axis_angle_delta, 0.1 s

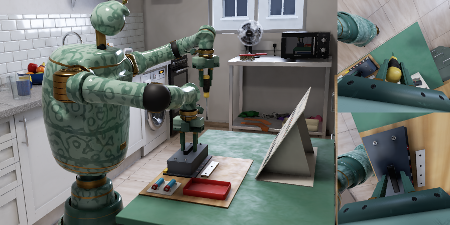R 424 11 75, 0 0 -100, 100 -9 0, 36. L 431 310 274, -3 5 -100, 78 63 1, 29. Base. Camera 768 -1375 568, -28 93 -24, 96 28 -3

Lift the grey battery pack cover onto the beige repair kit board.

right position: 0.0 0.0 0.0; gripper: 0.0
left position: 0.0 0.0 0.0; gripper: 1.9
base: 0.0 0.0 0.0
